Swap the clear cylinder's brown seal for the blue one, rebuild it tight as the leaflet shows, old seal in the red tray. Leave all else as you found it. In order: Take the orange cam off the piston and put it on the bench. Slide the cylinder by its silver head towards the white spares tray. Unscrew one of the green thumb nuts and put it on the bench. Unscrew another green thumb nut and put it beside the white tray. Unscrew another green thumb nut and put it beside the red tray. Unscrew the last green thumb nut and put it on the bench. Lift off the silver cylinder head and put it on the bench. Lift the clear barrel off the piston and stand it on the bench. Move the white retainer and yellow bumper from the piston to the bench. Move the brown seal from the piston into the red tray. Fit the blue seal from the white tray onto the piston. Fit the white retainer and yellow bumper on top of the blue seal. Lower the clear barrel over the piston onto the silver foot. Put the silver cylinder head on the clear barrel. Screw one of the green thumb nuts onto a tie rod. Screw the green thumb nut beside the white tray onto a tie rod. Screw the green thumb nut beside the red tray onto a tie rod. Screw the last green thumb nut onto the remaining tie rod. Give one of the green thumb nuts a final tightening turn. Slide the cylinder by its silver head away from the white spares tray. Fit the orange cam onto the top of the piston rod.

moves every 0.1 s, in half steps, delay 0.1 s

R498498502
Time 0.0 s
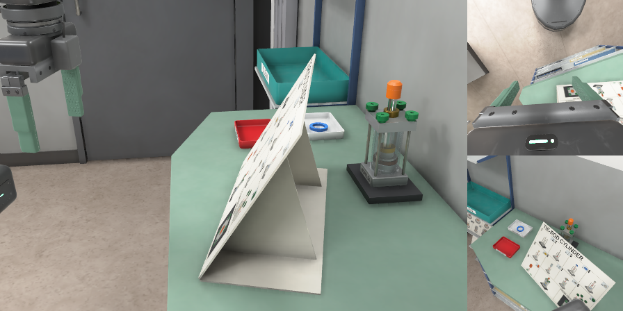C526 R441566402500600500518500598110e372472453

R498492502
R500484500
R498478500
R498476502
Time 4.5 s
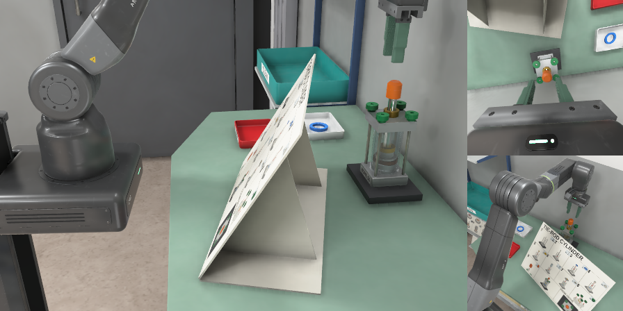C526 R575566483499600500498500600042e483491492

R500502502
hold
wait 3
R496498500
R494496499
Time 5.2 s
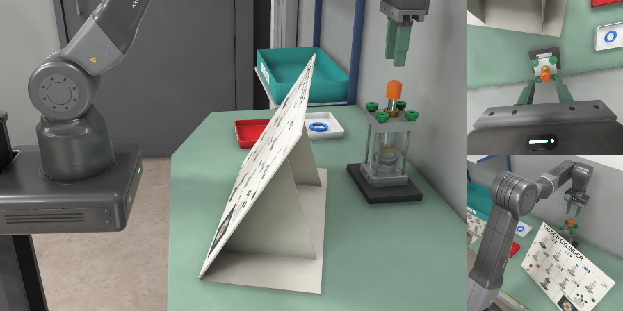C526 R575568483500600500498500600042e485492492

hold
hold
hold
R502510500500500498500
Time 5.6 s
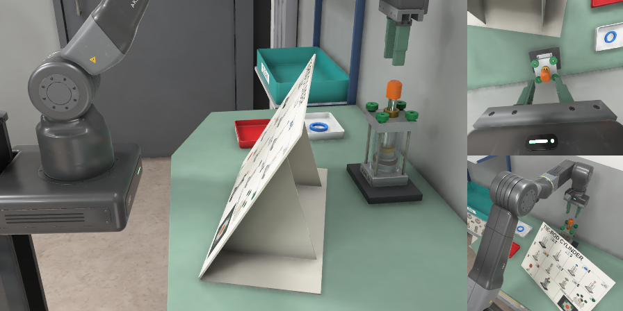C526 R575567483500600500498500600042e484492492

R504522500
R506534501
R506544501
R504550500
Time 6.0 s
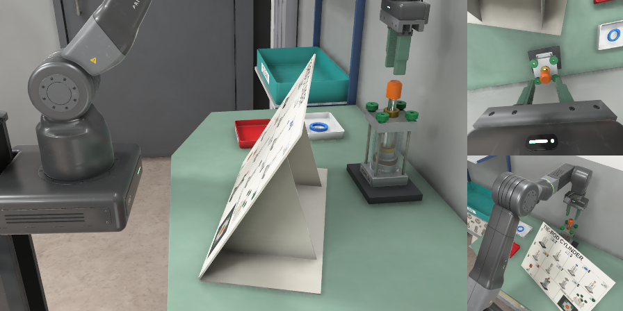C526 R576573483500600500498500600042e486493492

R500548500
R498538500
R498526500
R498512500
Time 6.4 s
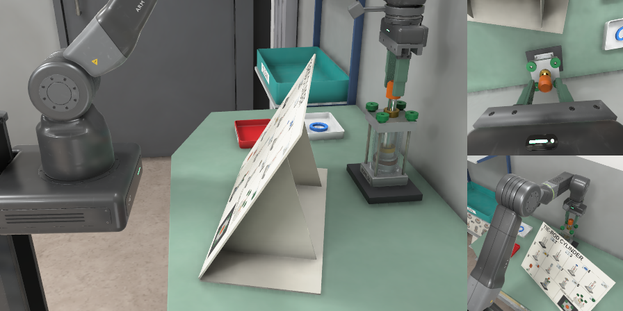C526 R577583483500600500498500600042e488496492

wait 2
R498498500500500500460
R498498500500500500460
R498498500500500500460
hold
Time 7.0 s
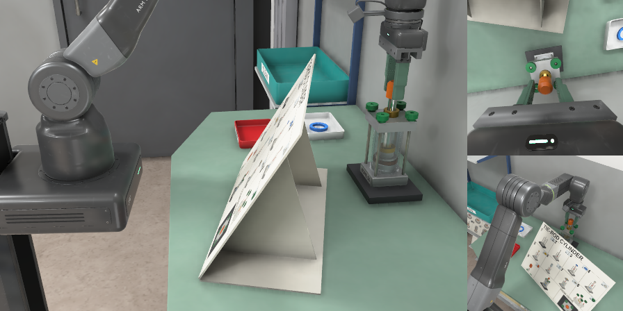C526 R577584483500600500498500600042e489496492

hold
R498498500500500500490
R496498500500500500490
R496498500500500500490
hold
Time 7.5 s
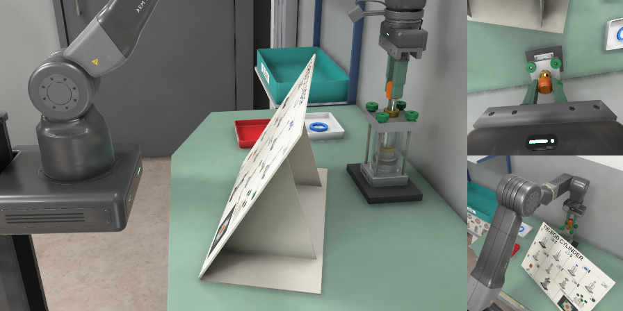C526 R577584483500600500498500600027e489496492

R498498500
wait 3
R498488500500514500500
R498476500500530500500
R498460500500548498500
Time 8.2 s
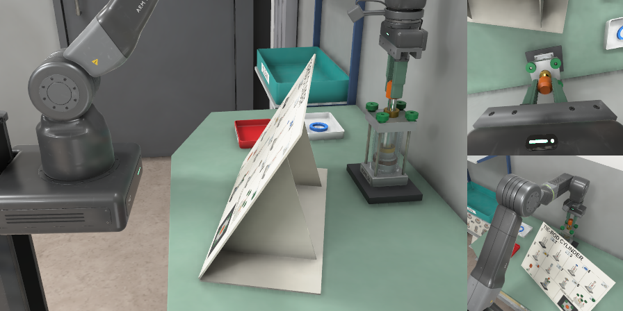C526 R577583483500600500502500600027e489496492

R498448500500558498500
R498440500500540500500
R496442504
R484462518500502500500
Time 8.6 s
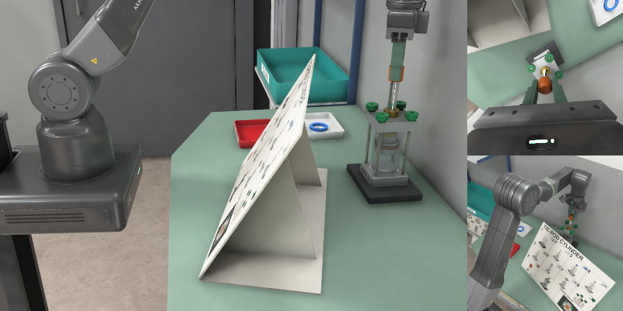C526 R577574483500600500536500593027e487494492

R467482538500502500500
R450510565500506500500
R435522587500512500500
R426528596500518500500
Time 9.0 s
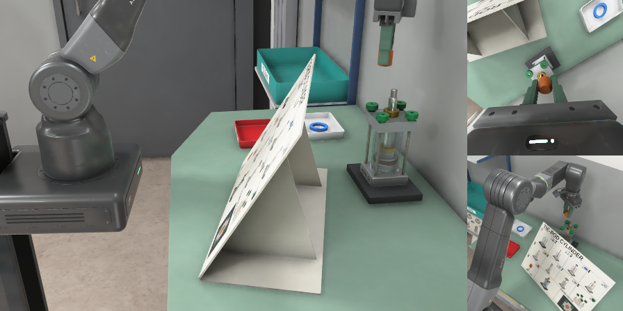C526 R571570491501600500539500592027e480489495

R424530598500522500500
R424534598502524500500
R426538596502524500500
R427540594502524500500
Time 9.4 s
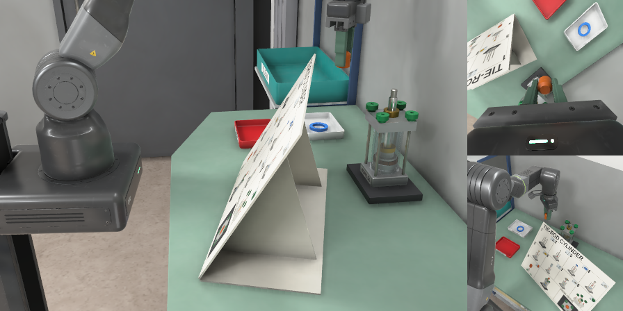C526 R555577513501600499553500585027e469483503

R427542594500524500500
R427542594500522500500
R429546594502522500500
R429550592502524500500
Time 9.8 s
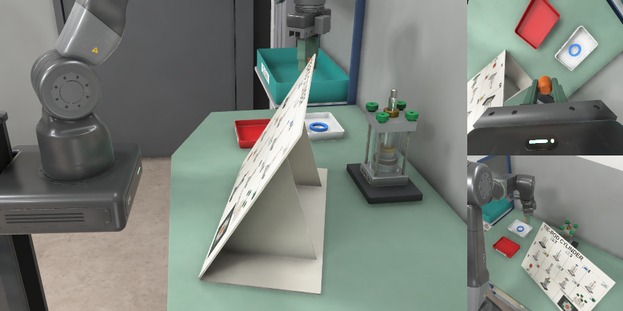C526 R539586534501600499567500574027e462481511

R429552588502524500500
R431556589502524500500
R433560587502524500500
R436566585502524500500
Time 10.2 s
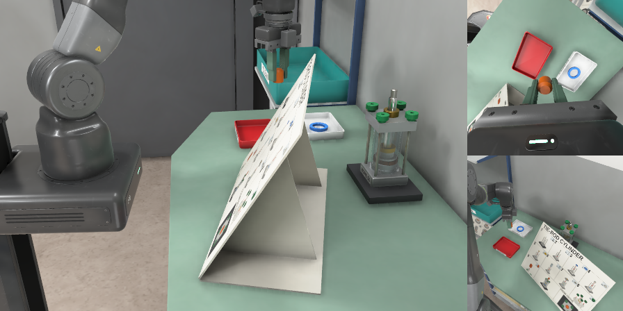C526 R525598554501600499579500561027e459483521

R436572579502524500500
R441582572500522500500
R450588563500518500500
R467586544502510500500
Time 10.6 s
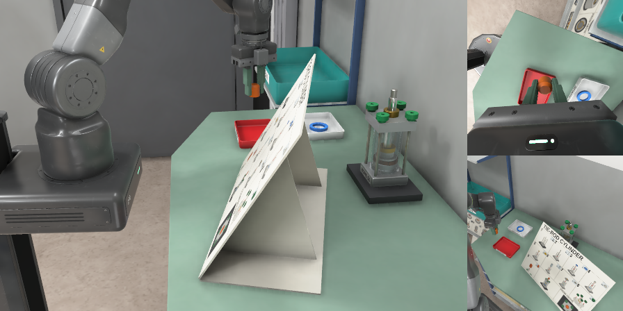C526 R511614571501600499589500546027e458489535

R481576522502504500500
R491558507
R496540502
R498520498
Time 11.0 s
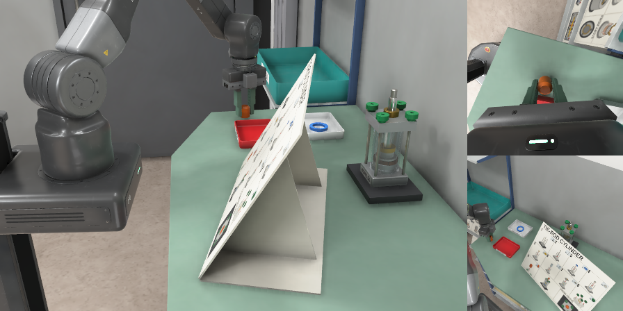C526 R506631578500600499591500542027e461498546

hold
hold
R500502498500500500515
hold
hold
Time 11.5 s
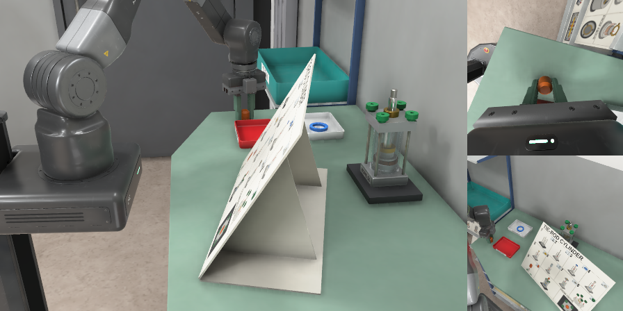C526 R506633578500600500591500542027e462499547

hold
hold
hold
R498490498
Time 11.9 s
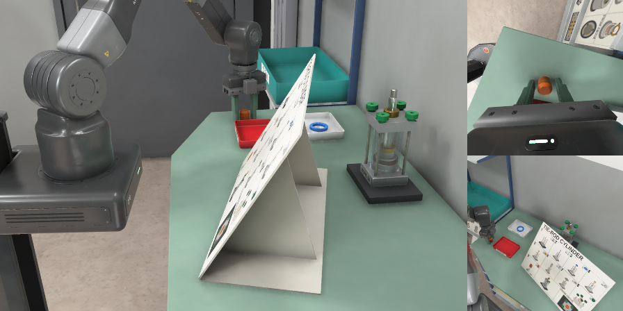C526 R506634578500600500591500542042e462500547

R498480498
R498468498
R498458498
R510450503500500500540
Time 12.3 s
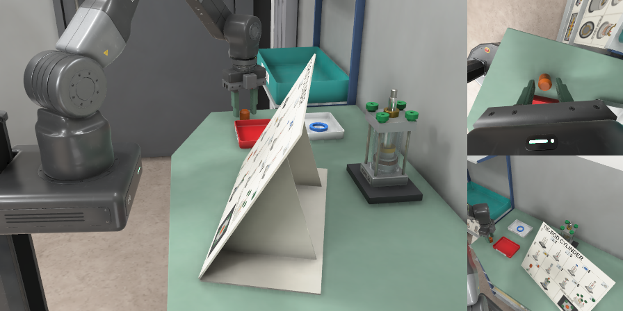C526 R506629578500600500591500542042e461497545

R527448509500502500540
R550442502500502500540
R572428484500504500540
R583420461500508500522
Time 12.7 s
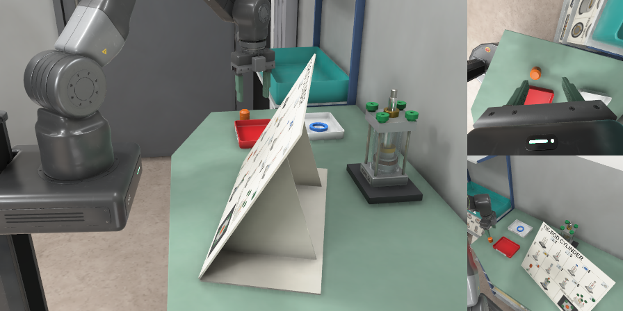C526 R514617579500600500591500541078e460494541

R584424439500510500500
R580432423500510500500
R573438412500510500500
R569446405500512500500
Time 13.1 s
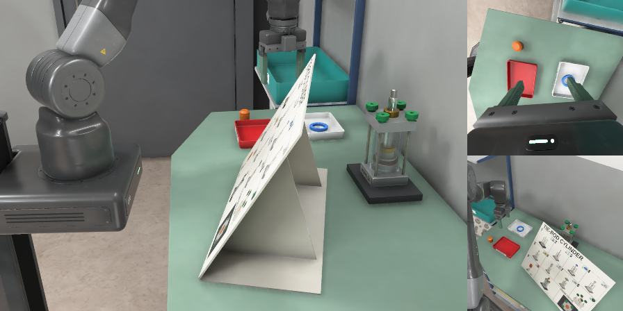C526 R532601565500600500594500534089e465490530

R566450399500512500500
R564452397498510500500
R561454394498510498500
R559458392498510498500
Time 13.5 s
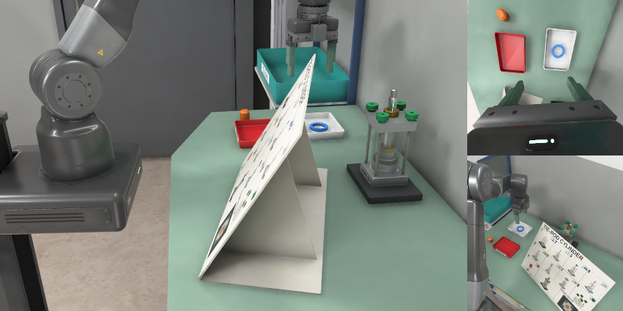C526 R547591544500600500596500526089e470488519

R557462388500510500500
R555466388500512500500
R555466388500512500500
R554468385498510500500
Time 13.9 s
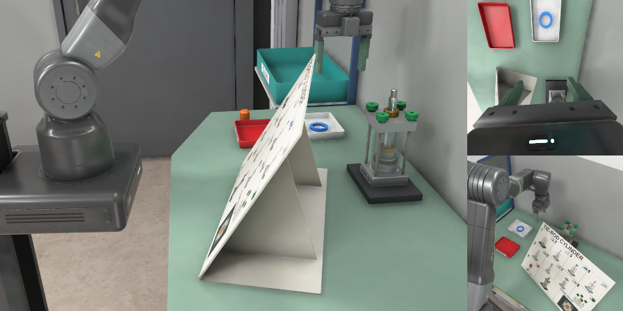C526 R560583520500600500598500518089e475488508

R552472383498510500500
R549476387500510500500
R547480391500506498500
R537490408498504498500
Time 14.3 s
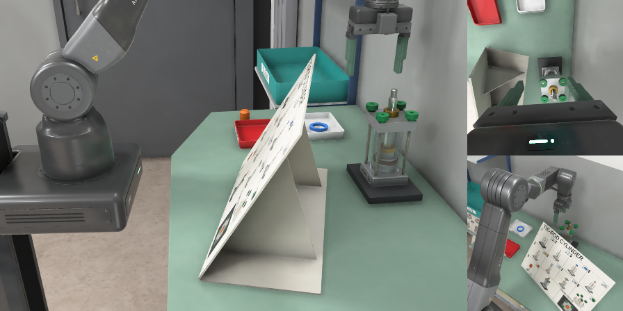C526 R572577495500600500599500511089e482491498

R526498437
R512504467
R503502488
hold
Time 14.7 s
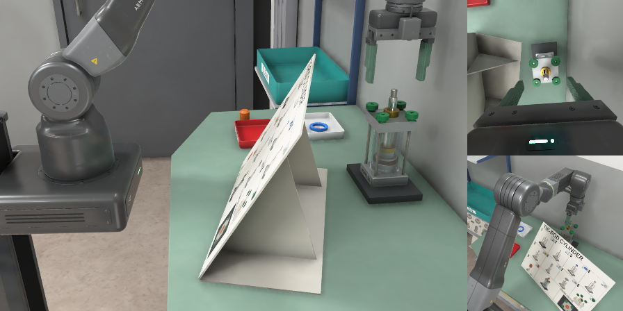C526 R577577483500600500600500510089e487494492

R498498502500500500500
hold
R498506500
R498516502
R498534502
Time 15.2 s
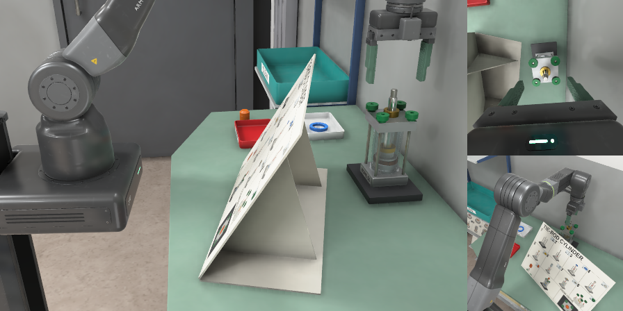C526 R577577483500600500600500510089e487495492

R498554502
R498566500
R498568500
R496560500
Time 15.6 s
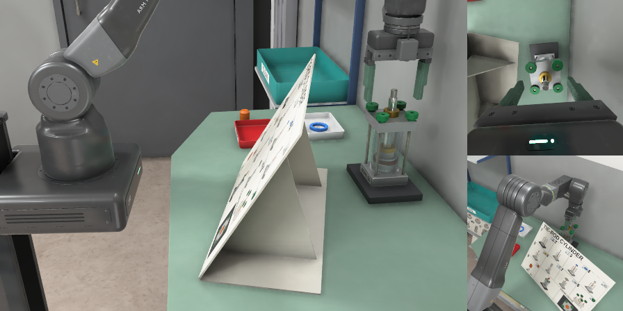C526 R577588483500600500600500510089e490497493

R496542500
R498522500
hold
hold
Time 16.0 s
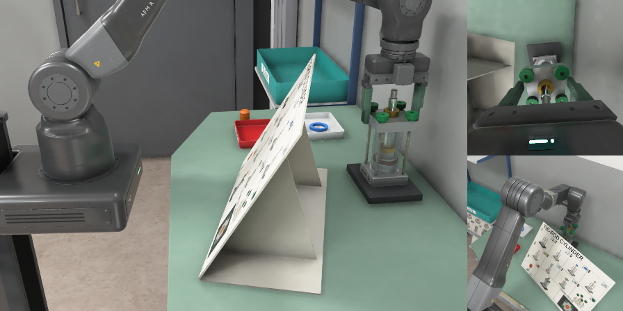C526 R577598483500600500600500510089e493500493

R498498500500500500460
R498498500500500500460
R498498500500500500460
R498498500500500500460
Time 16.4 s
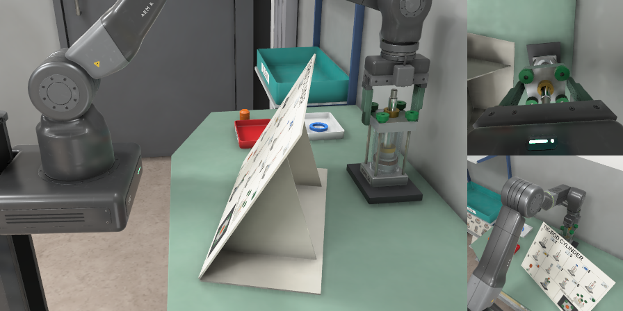C526 R577598483500600500600500510077e493500493

R496498500500500500490
R496498500500500500490
R496498500500500500490
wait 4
R496496500
R496492500
R496484500
R496476502
R493474507500508500500
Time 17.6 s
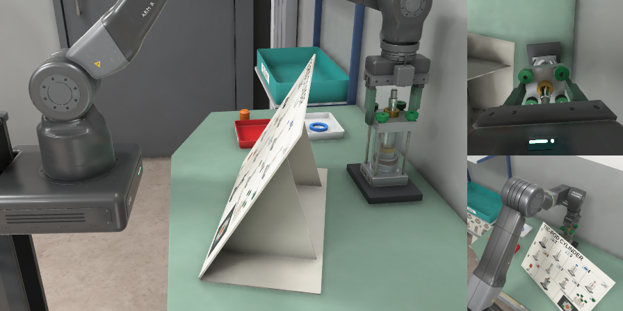C526 R577598483500600500600500510076e493500493

R492474515500520500500
R491474525500528500500
R492476531502532498500
R494476532502532498500
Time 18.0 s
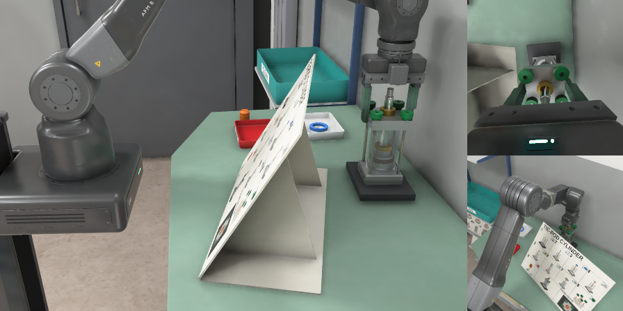C526 R575598485499600499600501496076e492499494

R497476530502528498500
R497476524500522498500
R498478518502516498500
R501484510502508498500
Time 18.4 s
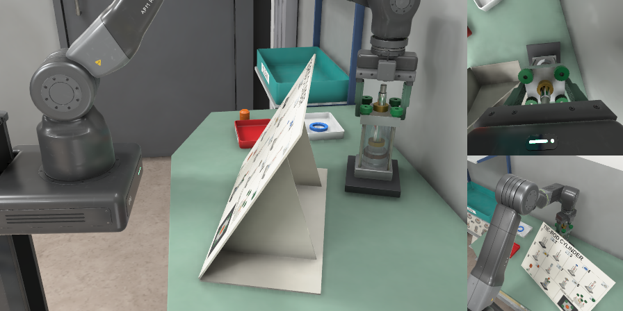C526 R573598491499600499597500474076e490498497

R503490506
R504496504
R505498507
R505498507500500500500
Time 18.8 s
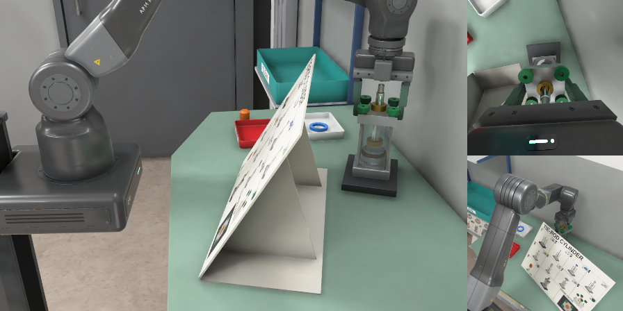C526 R573598491500600500595500470076e490498497

hold
hold
R505498507500500500514
hold
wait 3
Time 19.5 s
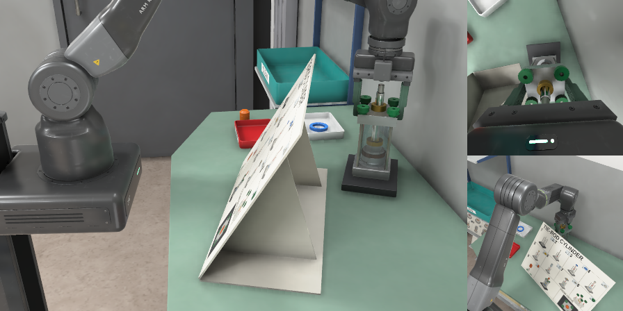C526 R573598492500600500595500470084e491498497

hold
R496486500
R498468500
R498436500
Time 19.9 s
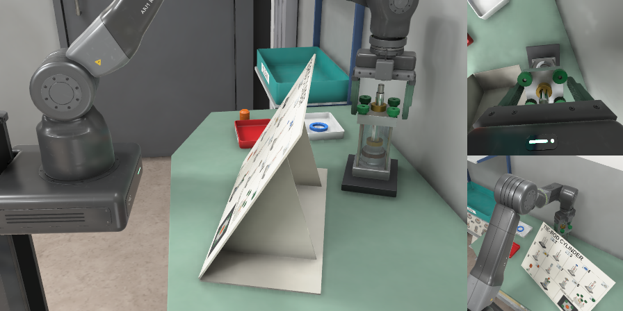C526 R574598492500600500596500470090e491498497

R498400498
R493388505500504500460
R484402518500510500460
R476444529500514500460
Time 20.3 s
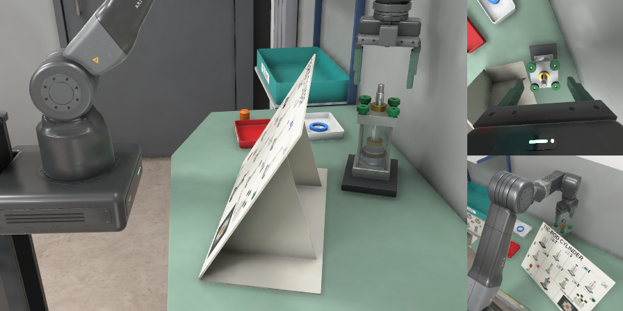C526 R574579493500600500595500469090e485493496

R472498537500514500500
R476536533500512500460
R486546518500508500478
R493534505500506500500
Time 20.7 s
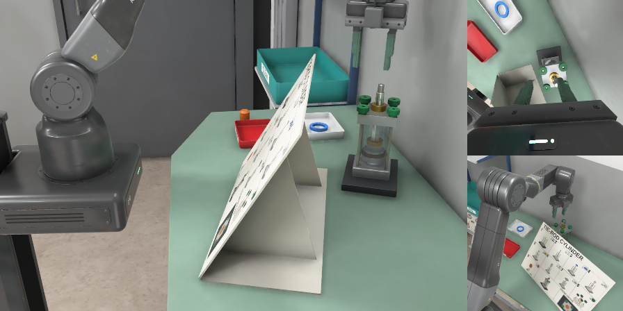C526 R569576500500600500592500460050e480490499

R496516502
hold
hold
hold
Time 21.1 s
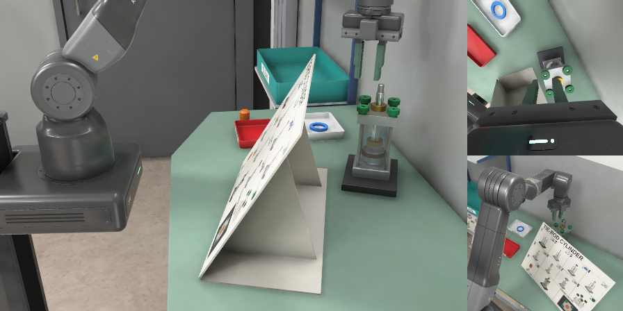C526 R568581501500600500591500458028e481490500

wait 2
R498510498
R498526498
R498542498
R498550498
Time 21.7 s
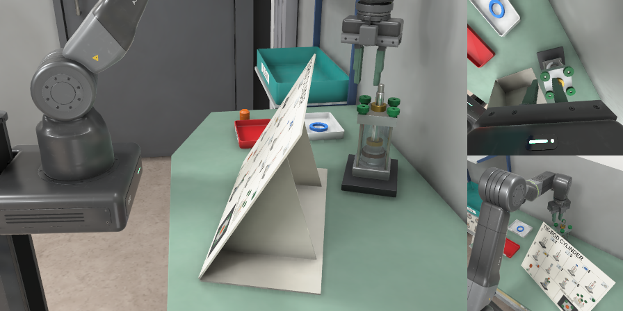C526 R568585501500600500591500458028e482491500

R498544500502500500500
R498532500
R498516500
hold
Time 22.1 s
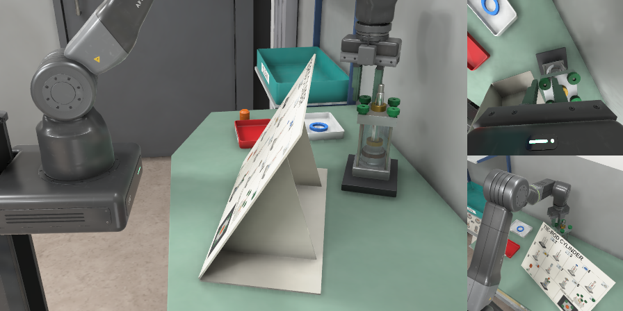C526 R568594500500600500591501458028e485493500

hold
R498498498500500500472
hold
hold
hold
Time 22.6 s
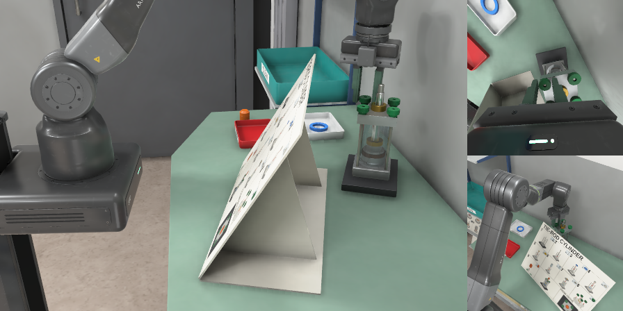C526 R568594500500600500591501458028e485494500

R498498500
hold
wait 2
R498498500500450498500
R498498500500400498500
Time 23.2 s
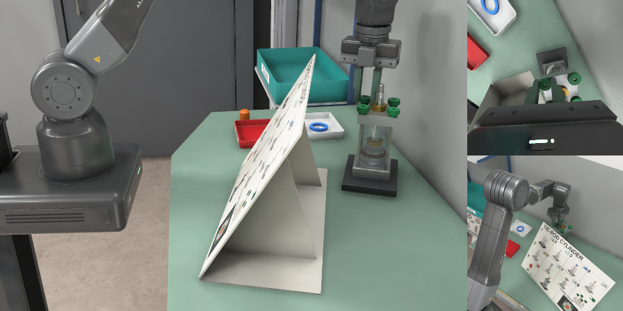C526 R568594500499600500592501462022e485494500

R498498500500380500500
R498498500500380500500
R498498500500380498500
R498498500500380498500
